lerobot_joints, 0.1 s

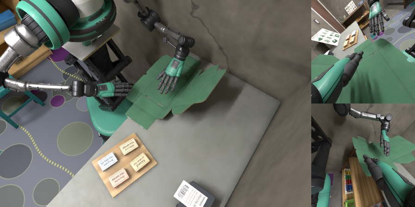R joints -41 58 -1 139 65 -36 -31, 238 -139 833, 1 21 -98, 54 82 18, 28, tips 55 104 74, 27 141 101, 4 153 102, -18 145 97, -39 121 87. L joints 23 19 -18 101 58 -92 -56, 437 99 868, 0 -1 -100, -10 100 -1, 29, tips 56 -104 74, 27 -143 97, 4 -153 102, -18 -145 98, -40 -123 85. Torso joints 298. Base. Camera 751 -452 1755, -28 38 -88, 80 60 1
{"right_j1.pos": -41.4, "right_j2.pos": 57.9, "right_j3.pos": -0.6, "right_j4.pos": 138.8, "right_j5.pos": 65.1, "right_j6.pos": -36.5, "right_j7.pos": -30.7, "right_grip.pos": 29, "right_thumb_x.pos": 54.8, "right_thumb_y.pos": 104.3, "right_thumb_z.pos": 74.5, "right_index_x.pos": 26.6, "right_index_y.pos": 140.7, "right_index_z.pos": 100.6, "right_middle_x.pos": 4.3, "right_middle_y.pos": 153.4, "right_middle_z.pos": 101.9, "right_ring_x.pos": -17.6, "right_ring_y.pos": 145.1, "right_ring_z.pos": 97.4, "right_little_x.pos": -39.4, "right_little_y.pos": 121.4, "right_little_z.pos": 87.4, "left_j1.pos": 22.8, "left_j2.pos": 19.4, "left_j3.pos": -17.6, "left_j4.pos": 100.6, "left_j5.pos": 58.3, "left_j6.pos": -92.5, "left_j7.pos": -55.6, "left_grip.pos": 31, "left_thumb_x.pos": 55.8, "left_thumb_y.pos": -103.9, "left_thumb_z.pos": 74.4, "left_index_x.pos": 27.0, "left_index_y.pos": -143.5, "left_index_z.pos": 96.9, "left_middle_x.pos": 4.4, "left_middle_y.pos": -153.1, "left_middle_z.pos": 102.1, "left_ring_x.pos": -17.5, "left_ring_y.pos": -144.8, "left_ring_z.pos": 97.5, "left_little_x.pos": -40.1, "left_little_y.pos": -123.0, "left_little_z.pos": 84.7, "t1.pos": 298.2, "forward.pos": 0.0, "left.pos": 0.0, "turn_left.pos": 0.0}

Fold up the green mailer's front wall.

{"right_j1.pos": -43.8, "right_j2.pos": 59.7, "right_j3.pos": -4.5, "right_j4.pos": 135.6, "right_j5.pos": 82.1, "right_j6.pos": -30.7, "right_j7.pos": -47.0, "right_grip.pos": 29, "right_thumb_x.pos": 56.8, "right_thumb_y.pos": 103.3, "right_thumb_z.pos": 74.5, "right_index_x.pos": 26.3, "right_index_y.pos": 143.4, "right_index_z.pos": 96.9, "right_middle_x.pos": 4.8, "right_middle_y.pos": 153.6, "right_middle_z.pos": 101.7, "right_ring_x.pos": -17.8, "right_ring_y.pos": 144.6, "right_ring_z.pos": 96.9, "right_little_x.pos": -40.6, "right_little_y.pos": 124.0, "right_little_z.pos": 83.6, "left_j1.pos": 22.6, "left_j2.pos": 19.5, "left_j3.pos": -17.5, "left_j4.pos": 100.7, "left_j5.pos": 58.2, "left_j6.pos": -92.4, "left_j7.pos": -55.7, "left_grip.pos": 31, "left_thumb_x.pos": 56.1, "left_thumb_y.pos": -103.7, "left_thumb_z.pos": 74.0, "left_index_x.pos": 27.2, "left_index_y.pos": -142.9, "left_index_z.pos": 96.8, "left_middle_x.pos": 4.1, "left_middle_y.pos": -152.6, "left_middle_z.pos": 102.4, "left_ring_x.pos": -17.7, "left_ring_y.pos": -144.5, "left_ring_z.pos": 97.1, "left_little_x.pos": -40.3, "left_little_y.pos": -123.3, "left_little_z.pos": 83.9, "t1.pos": 298.2, "forward.pos": 0.1, "left.pos": 0.1, "turn_left.pos": 0.0}
